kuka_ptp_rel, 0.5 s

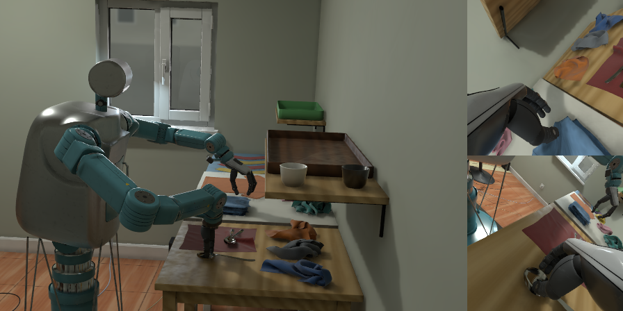R joints 70 38 -74 96 83 -65 -39, 476 -111 18, 0 -14 -99, -1 99 -14, 26, tips 15 26 124, 21 67 126, 4 67 125. L joints 62 68 -57 105 57 -50 28, 575 341 103, 10 -2 -99, -97 21 -11, 31, tips 15 -23 124, 21 -70 126, 4 -70 126. Torso joints 223. Base. Camera 614 -1861 710, -4 98 -21, 100 4 4

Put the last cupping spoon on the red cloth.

R: GRIP(9.0)
R: SET_thumb({thumb_x 0.0, thumb_y 8.2, thumb_z 0.0})
R: SET_index({index_x 0.0, index_y -11.2, index_z 0.1})
R: SET_middle({middle_x 0.0, middle_y -9.3, middle_z 0.1})
L: GRIP(31.6)
